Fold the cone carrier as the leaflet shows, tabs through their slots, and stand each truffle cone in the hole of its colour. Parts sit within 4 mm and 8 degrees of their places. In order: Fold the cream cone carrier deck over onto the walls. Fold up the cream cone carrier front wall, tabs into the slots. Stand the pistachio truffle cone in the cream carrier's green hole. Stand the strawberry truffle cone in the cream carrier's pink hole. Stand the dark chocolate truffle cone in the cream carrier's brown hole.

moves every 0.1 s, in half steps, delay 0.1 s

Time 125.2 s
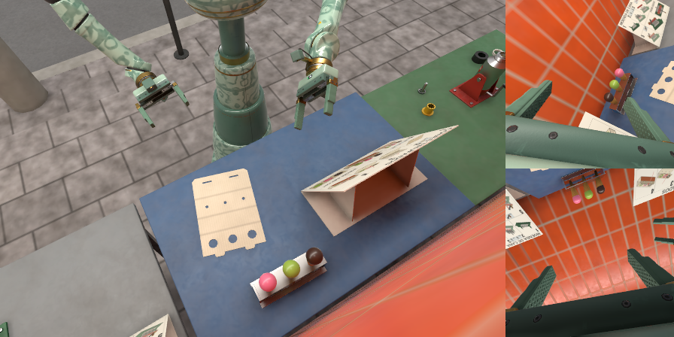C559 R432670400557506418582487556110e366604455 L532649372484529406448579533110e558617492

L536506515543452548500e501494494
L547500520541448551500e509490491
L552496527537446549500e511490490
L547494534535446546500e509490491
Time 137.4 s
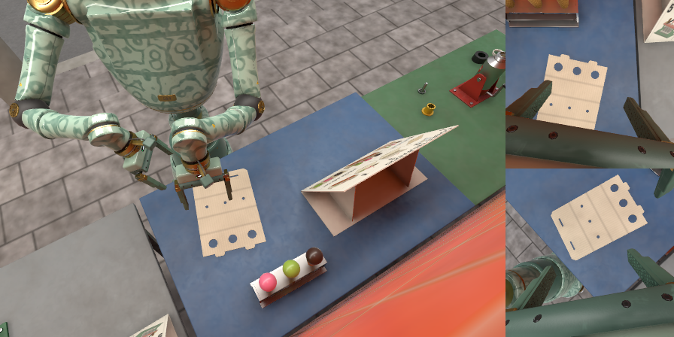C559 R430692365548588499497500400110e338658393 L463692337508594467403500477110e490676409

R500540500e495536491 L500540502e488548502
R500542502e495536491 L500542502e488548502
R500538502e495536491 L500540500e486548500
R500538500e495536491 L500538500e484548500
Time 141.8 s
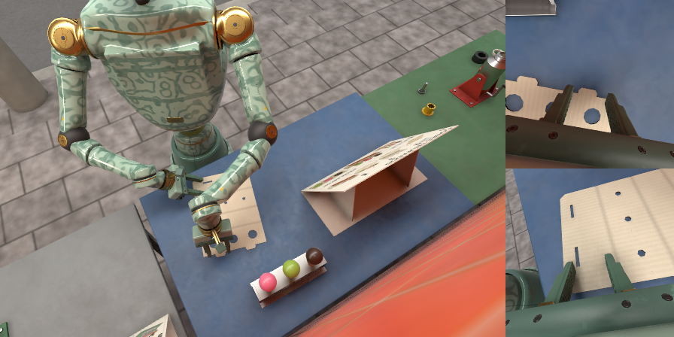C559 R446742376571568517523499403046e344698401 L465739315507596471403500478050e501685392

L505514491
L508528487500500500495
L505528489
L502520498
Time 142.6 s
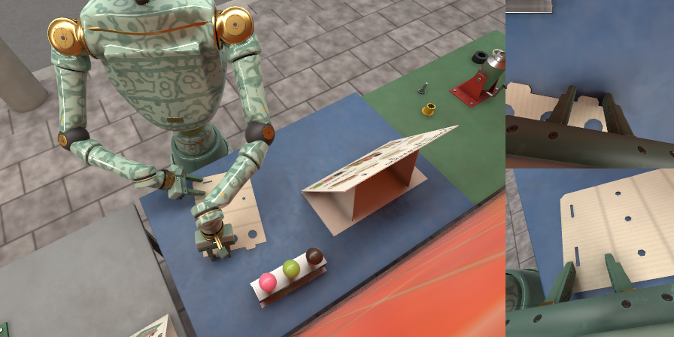C559 R446742376571568517523499403046e344698401 L466745314507595471403500478042e499686391

hold
L500504502502500502460
L500504502502500502460
L500504502500500500460
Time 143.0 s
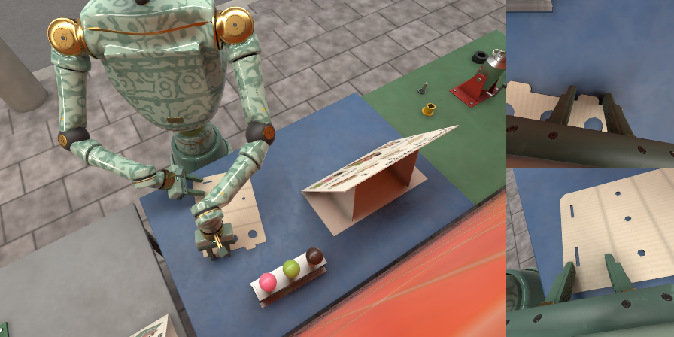C559 R446742376571568517523499403046e344698401 L466745314506595471403500478041e499686392

L498504500500500500500
hold
hold
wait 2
L499476504
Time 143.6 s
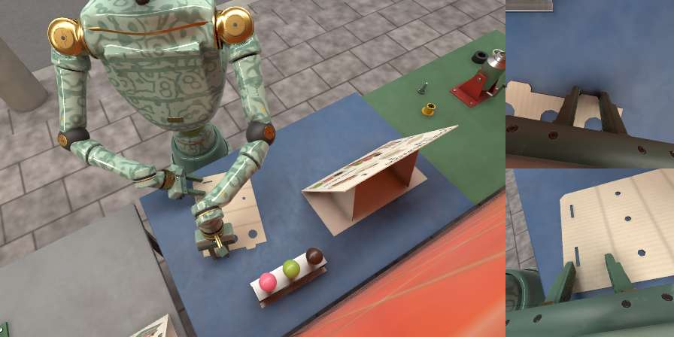C559 R446742376571568517523499403046e344698401 L466745314507595471403500478031e499686392

L499448508
L496424515e525482494
L493412523
L491408534
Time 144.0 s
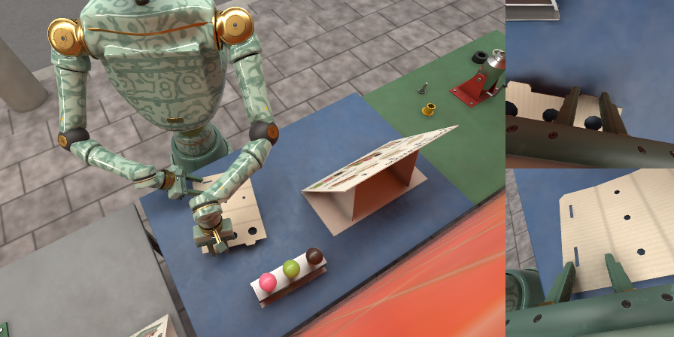C559 R446742376571568517523499403046e344698401 L466733316507595471403500477031e504683391

L487412540
L487416548
L485420555
L485428563
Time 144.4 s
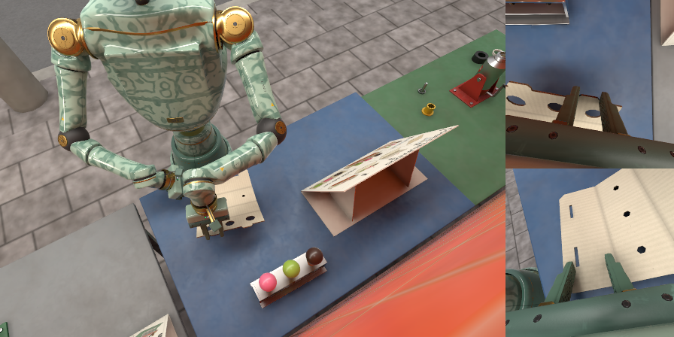C559 R446742376571568517523499403046e344698401 L464716324507595471403500477031e508681391

L483434569
L480442575
L479450580
L480458586e537434487
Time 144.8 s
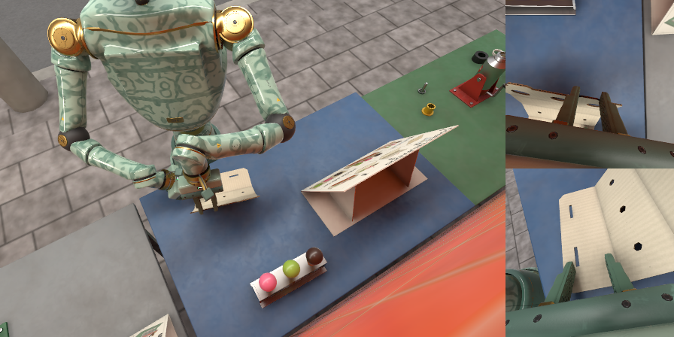C559 R446742376571568517523499403046e344698401 L460700341507595470403500477031e516671389

L480468588e532426485
L481480583e524430486
L486488571e515446490
L494496541
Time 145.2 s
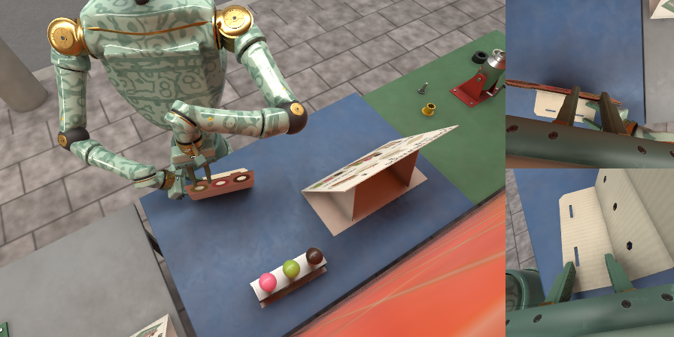C559 R446742376571568517523499403046e344698401 L455693358507595470403499477031e521657386

L501502510
L511508474
L516512445
L521522422
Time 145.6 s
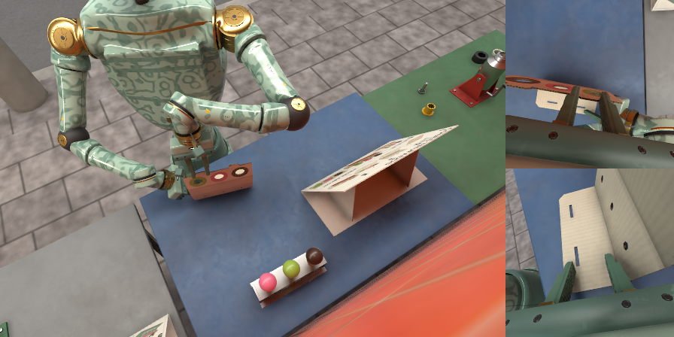C559 R446742376571568517523499403046e344698401 L456693357506596471403499478031e521658386

L526534410e485550508
L524546410e477558509
R496516501 L522554414e473552508
R490502499 L520558425e473544508
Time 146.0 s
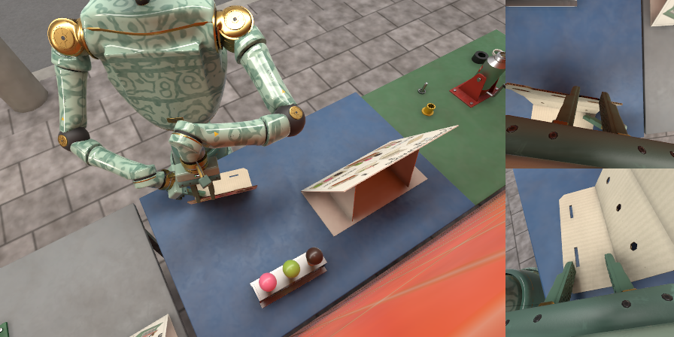C559 R446742376571568517523500403046e344698401 L460699341506596472403499478031e518666388

R479486497 L517558437500500500500e471540506
R454468486 L513552450506500501500e468534502
R431460471 L511546460510500503500e467522497
R454472458 L506542471515500504500
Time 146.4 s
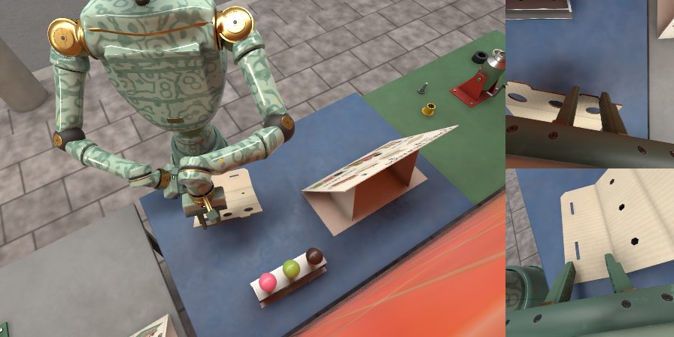C559 R441738375570570516523500403046e339696400 L463712327506597475403500478031e511675388

R491486449 L505540475515500504500
R510494444 L510552470515500504500
R515496447 L509568466515500504500
R520502457 L506580471
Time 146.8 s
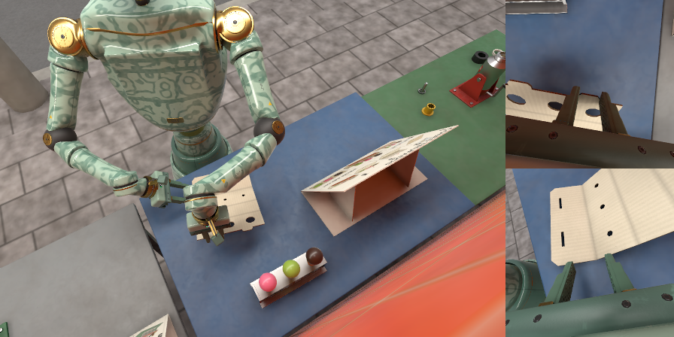C559 R436734364570570517523500403046e338692396 L465722320503599487403500478031e504676386

R530508470 L505584477
R538512483 L506576485
R537512491 L503560492
R520508497 L499534496
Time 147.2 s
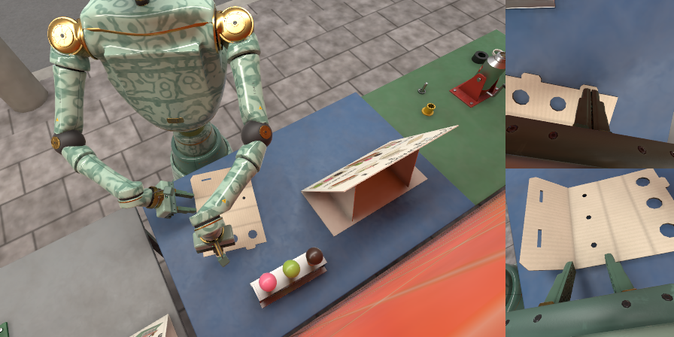C559 R442736357570570517524500403046e347691392 L466739315502600491403500478000e496678385

hold
R500500502
L500498500500500500500
hold
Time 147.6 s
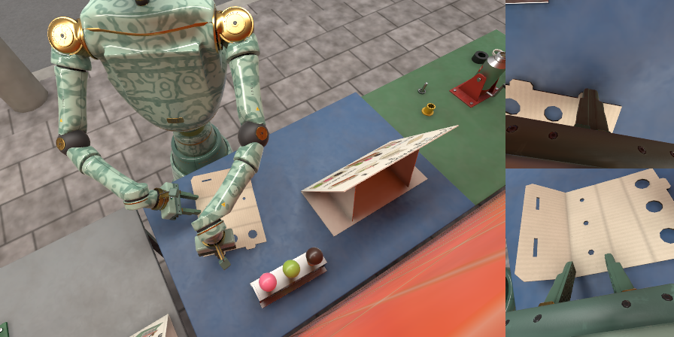C559 R445737356570570517523500403046e350691392 L466744315502599490403500478000e494679385

hold
R513512504 L500488500492500497520
R525524505 L500478500481500495540
R521528505 L502482502475500493538
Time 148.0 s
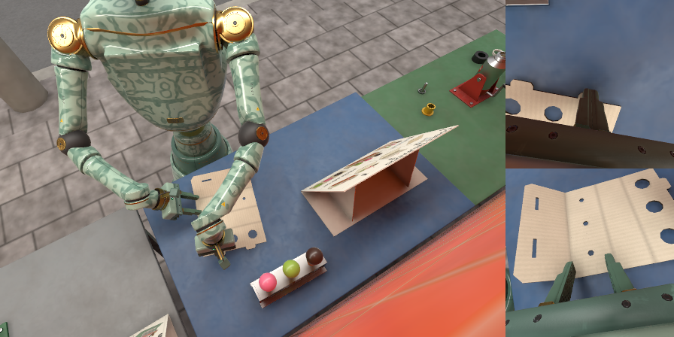C559 R446738357570570517523500403046e351692392 L466743314503599488403500478012e495679386

R511526505500502500500 L500488502473500494500
R502518502 L498492500481500497500
hold
hold
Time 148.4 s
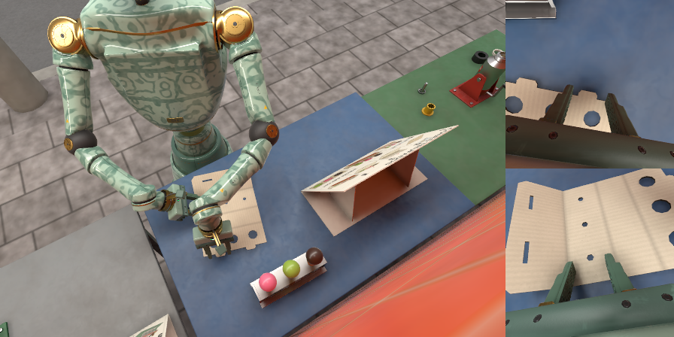C559 R449742357571569516523499403046e355693393 L466739314507595471403500478050e502683390

L502502500
L500502500500500500496
L501512496
L503524492502502500496
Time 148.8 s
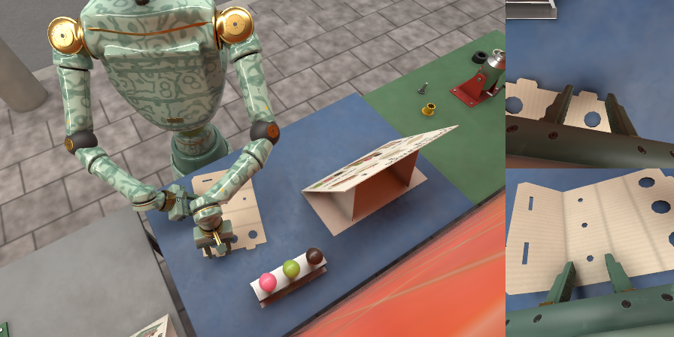C559 R449742357571569516523499403046e355693393 L466740314507595471403500478046e502683390

L503524493
L500518498
L499512504
L499504506
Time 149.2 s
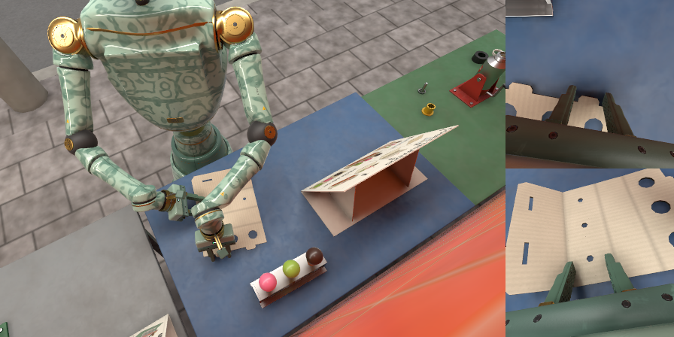C559 R449742357571569516523499403046e355693393 L466744313507596471402500478042e500684390

R496516503
hold
L500500500500500500460
L500500500500500500460
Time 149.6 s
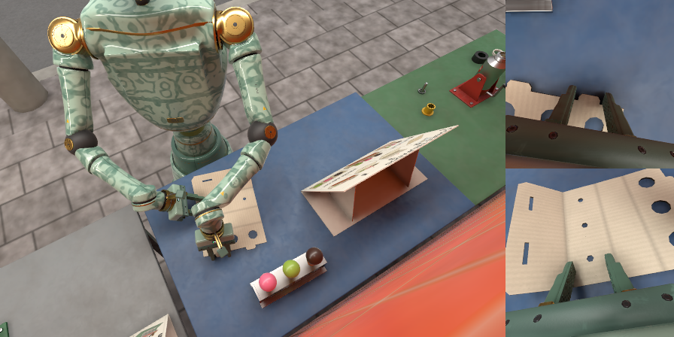C559 R449742357571569516523499403046e355694393 L466745314507596471402500478042e501684391

L500500500500500500460
hold
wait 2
L500472502
L499442506
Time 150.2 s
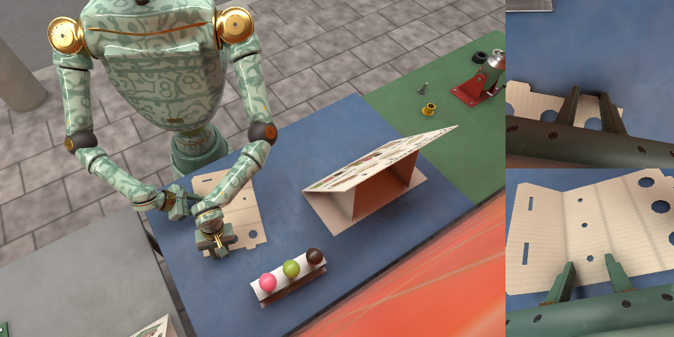C559 R449742357571569516523499403046e355694393 L466745314507596471402500478031e501684391

L496424517
L494418527
L491420540e533484501
L491426548e533484503
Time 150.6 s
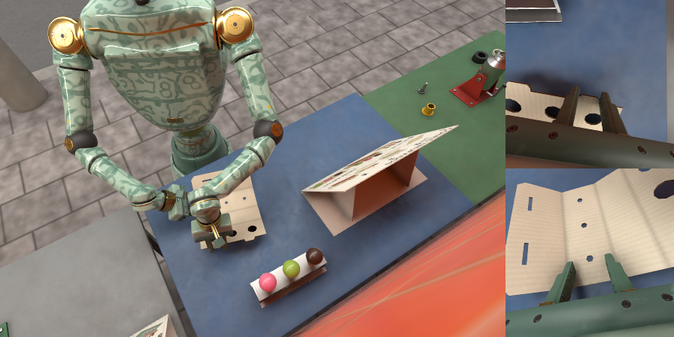C559 R449742357571568516523499403046e354694393 L465728319506595471402500478031e508681391

L488434558e531486506
L485442567
L482448575
L483460577
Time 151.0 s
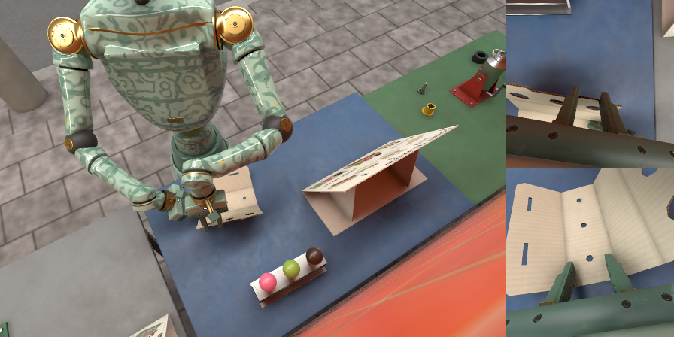C559 R449742357571569516523499403046e355693393 L463716330507595471402500478031e513679392

L485474569
L488482556
L493490533
L499492508
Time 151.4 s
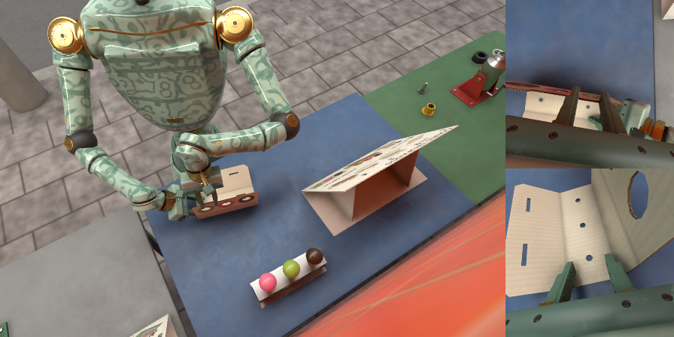C559 R449741357571568516523499403046e355693393 L459711345507595471402500478031e517677393

L504496485500502500500
L507498467
L510502456
L511510450498500500524
